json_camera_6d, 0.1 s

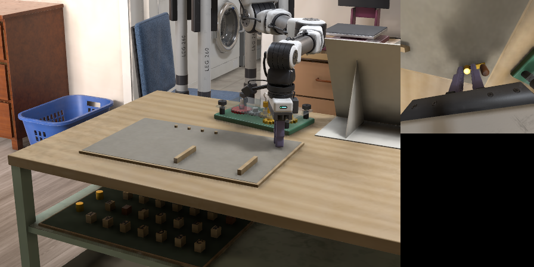R 204 19 1731, 0 95 32, -3 -32 95, 17. Base. Camera 604, -1 -95 -32
{"arm": {"position": [0.204, 0.019, 1.731], "rotation": [-1.000, 0.010, -0.026, -0.028, -0.319, 0.947], "gripper": 0.017}, "base": [0.000, 0.000, 0.000]}

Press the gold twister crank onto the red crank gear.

{"arm": {"position": [0.204, 0.019, 1.731], "rotation": [-1.000, 0.010, -0.026, -0.028, -0.319, 0.947], "gripper": 0.000}, "base": [0.000, 0.000, 0.000]}
